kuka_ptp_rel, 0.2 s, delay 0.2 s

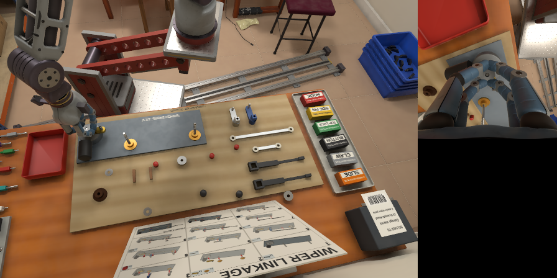R joints 118 37 101 0 41 152, 24 -501 865, 0 0 -100, 1 100 0, 0, tips 20 -2 146, 18 5 146, -18 5 146, -18 -6 146. Torso joints 381. Base. Camera 405 -814 1508, 0 46 -89, 99 11 5

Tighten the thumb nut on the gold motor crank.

SET_thumb({thumb_x 0.2, thumb_y -4.0, thumb_z 1.3})
SET_index({index_x 0.0, index_y 5.0, index_z 2.4})
SET_middle({middle_x 0.0, middle_y 4.9, middle_z 1.9})
SET_ring({ring_x 0.0, ring_y -4.5, ring_z 2.0})
